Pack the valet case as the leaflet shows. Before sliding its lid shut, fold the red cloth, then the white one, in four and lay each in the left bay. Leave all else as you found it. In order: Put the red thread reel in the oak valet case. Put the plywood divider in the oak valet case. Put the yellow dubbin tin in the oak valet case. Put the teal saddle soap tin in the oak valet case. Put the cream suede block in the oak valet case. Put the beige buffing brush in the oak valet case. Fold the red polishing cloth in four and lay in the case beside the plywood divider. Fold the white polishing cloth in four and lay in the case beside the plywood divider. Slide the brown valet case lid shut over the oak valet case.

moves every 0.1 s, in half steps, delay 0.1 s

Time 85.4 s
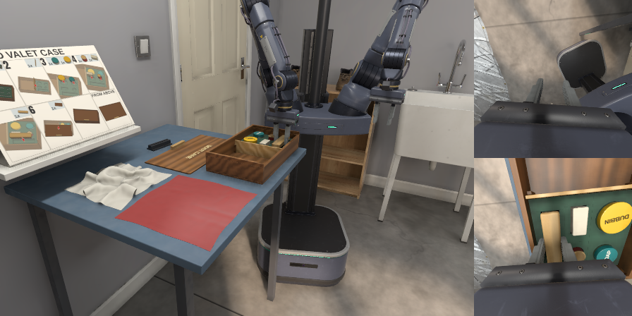C523 R545603529500600500412500547031e517478562 L640583534500600500421500561039e669467578

R500510500
R499498502
hold
hold
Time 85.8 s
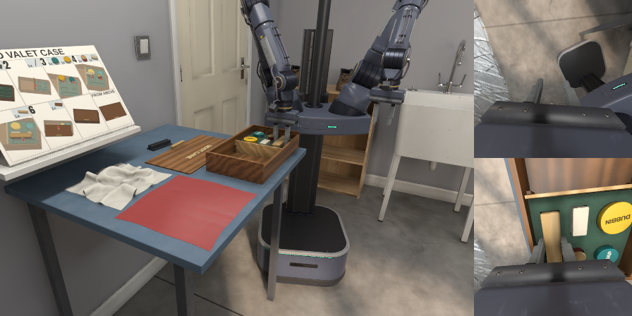C523 R544603529500600500412500547031e517478562 L640584534500600500421500561039e669467578

hold
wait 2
R502500501500500500510
R502500501500500500508
hold
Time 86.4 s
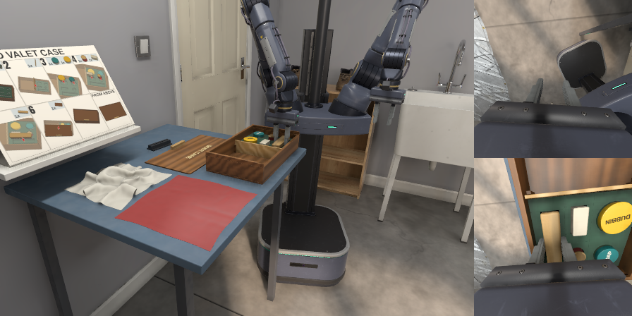C523 R545603529500600500412500547031e517478562 L640583534500600500421500561039e669467578

hold
hold
R499498502
R499492502
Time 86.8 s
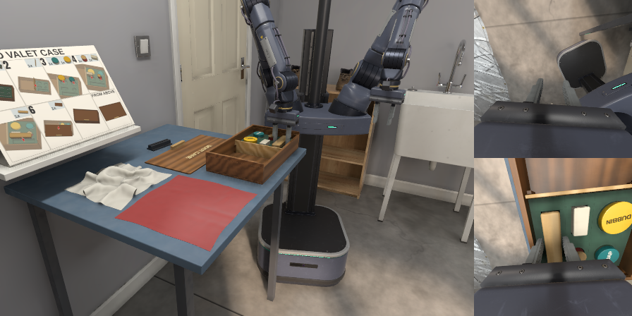C523 R545603529500600500412500547039e518479562 L640583534500600500421500561039e669467578

R499480502
R499462502
R499438502
R499428502
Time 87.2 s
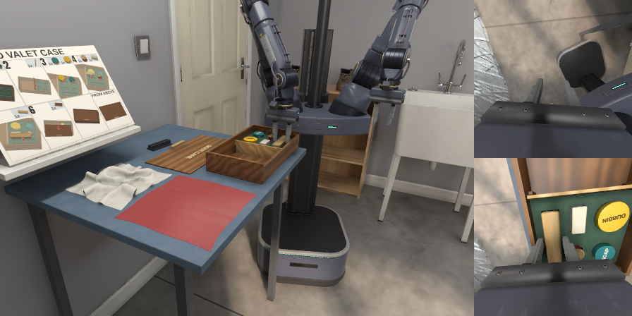C523 R545599529500600500412500547039e517477565 L640584534500600500421500561039e669467578

R501436503
R501456503
R499478502
hold
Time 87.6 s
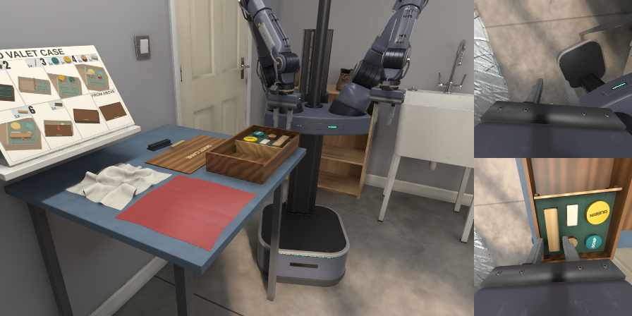C523 R545587529500600500412500547039e515472576 L640583534500600500421500561039e669467578

hold
hold
B500500499
B501502496
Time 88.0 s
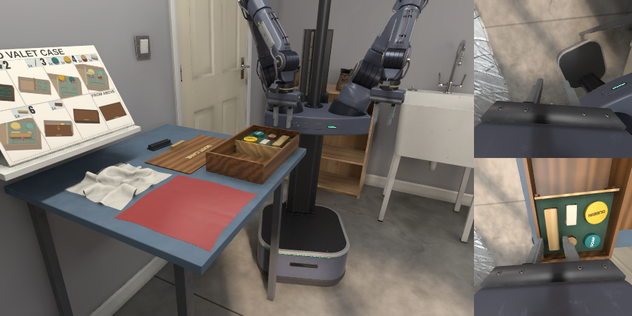C523 R544586529500600500412500547039e515472576 L640583534500600500421500561039e669467578

B503506490
R502500501 B504510483
B506513476
B508516470
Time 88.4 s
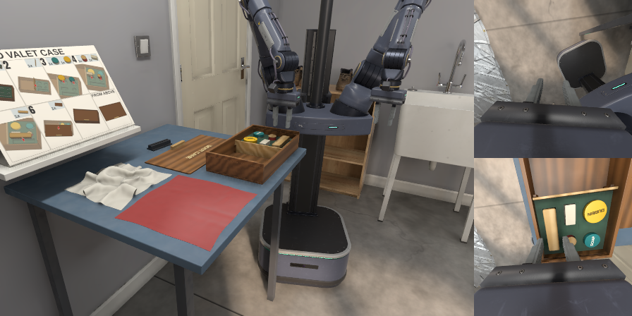C523 R544586529500600500413500550039e516472577 L640584531500600500423500564039e670467575

B510519463
B511522458
B512526452
B514529447
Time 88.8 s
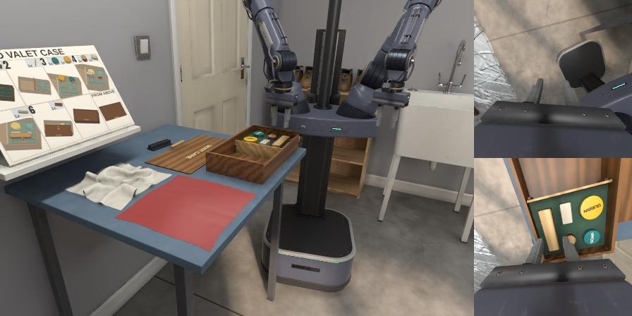C523 R542586530500600500419500559039e520472580 L638583521500600500431500572039e672467563

B516531442
B517533437
B518535432
B520538427
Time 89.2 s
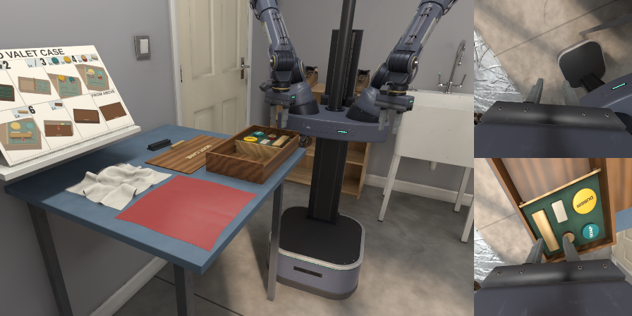C523 R541586532500600500431500572039e527472585 L633583507500600500444500583039e674467543

B521540424
B522542420
B523543418
B523543417
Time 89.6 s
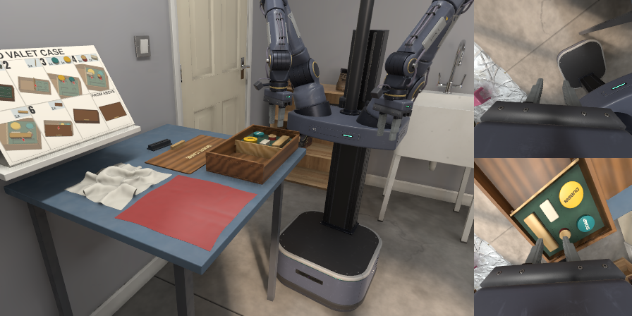C523 R539586535500600500448500586039e537472590 L624584490500600500464500593039e672467516

B525546412
B525546412
B526547410
B525546412
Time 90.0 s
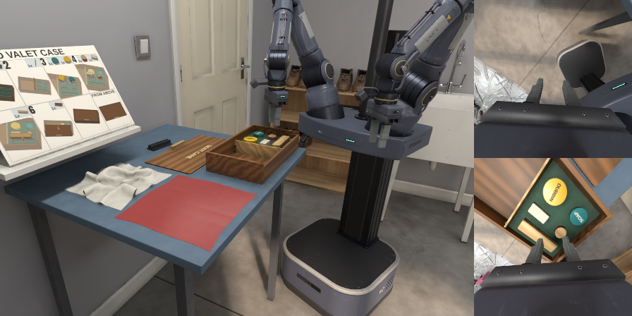C523 R538586538500600500471500596039e549472592 L609584473500600500488500599039e662467488

B525547409
B525546411
B526547410
B524545414
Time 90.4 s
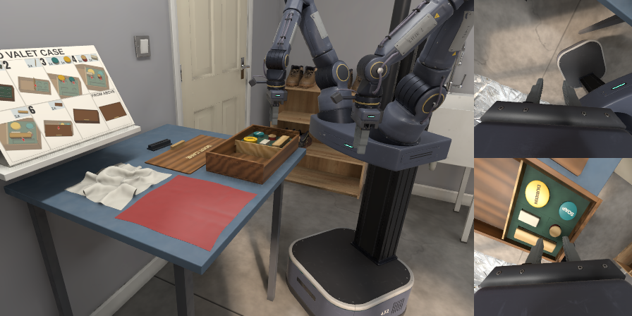C523 R538586542500600500497500600039e562472591 L589583461500600500514500599039e644467461

B524544415
B523543418
B522542421
B521541421
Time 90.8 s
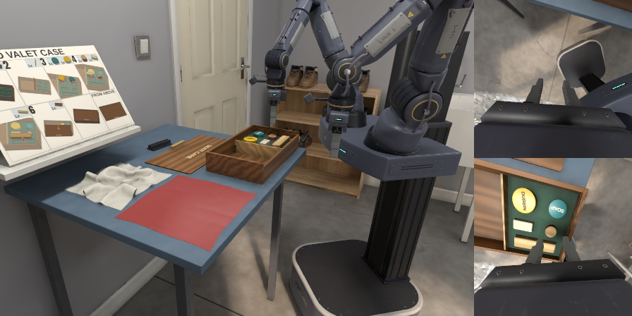C523 R538586545500600500521500598039e574472587 L569583454500600500537500593039e622467441

B521539425
B519536431
B518535434
B516532439
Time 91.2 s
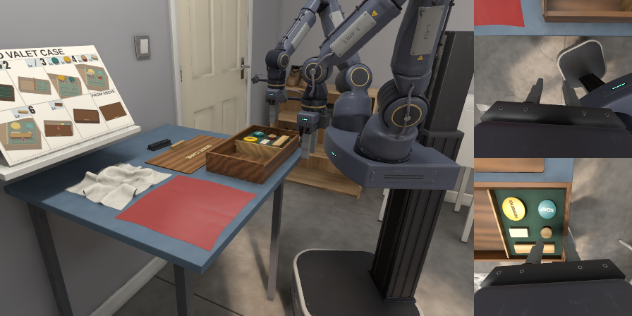C523 R539586548500600500541500591039e583472581 L550584453501600500556500583039e599467428

B515530444
B513526451
B512524454
B510521461
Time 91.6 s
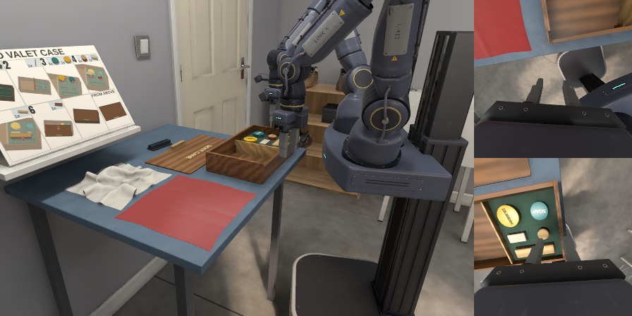C523 R540586550500600500555500584039e589472575 L536584454500600500568500573039e580467422

B509518467
B507514474
B505510480
B503507486
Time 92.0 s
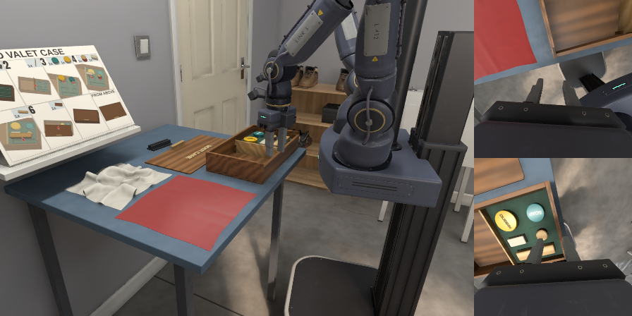C523 R541586551500600500562500579039e592472572 L528584456501600500574500567039e568467420

B502504493
B501505498
B502513500
B504526500
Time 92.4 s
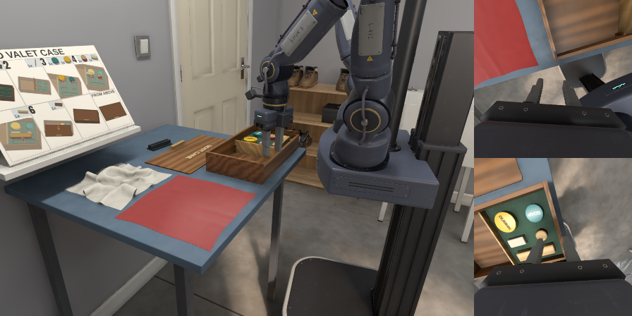C523 R541586551500600500563500577039e593472570 L527583456500600500576500565039e565467419

B506539500
B507550500
B508558500
B509564500
